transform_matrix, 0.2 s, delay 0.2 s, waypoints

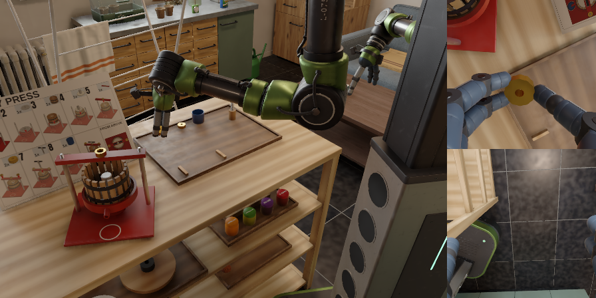R 595 -224 144, 5 2 -100, 52 -85 0, 126, tips 0 -75 146, 12 74 147, -12 74 147. L 327 523 188, 14 20 -97, 99 -2 14, 21, tips 0 19 145, 12 -19 146, -12 -18 146. Base. Camera -570 470 718, 82 -12 -56, -15 -99 0
right matrix: 0.853 0.519 0.048 0.595 0.519 -0.855 0.024 -0.224 0.054 0.005 -0.999 0.144; gripper: 0.126; thumb: 0.000 -0.075 0.146; index: 0.012 0.074 0.147; middle: -0.012 0.074 0.147
left matrix: -0.004 0.990 0.141 0.327 0.981 -0.024 0.195 0.523 0.196 0.139 -0.971 0.188; gripper: 0.021; thumb: 0.000 0.019 0.145; index: 0.012 -0.019 0.146; middle: -0.012 -0.018 0.146
base: 0.000 0.000 0.000

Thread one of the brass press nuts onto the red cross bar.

right matrix: 0.853 0.519 0.050 0.594 0.519 -0.855 0.024 -0.223 0.055 0.006 -0.998 0.144
left matrix: -0.614 0.788 0.038 0.259 0.787 0.608 0.106 0.555 0.061 0.095 -0.994 0.234; gripper: 0.006; thumb: 0.000 0.007 0.140; index: 0.012 -0.011 0.144; middle: -0.012 -0.008 0.143
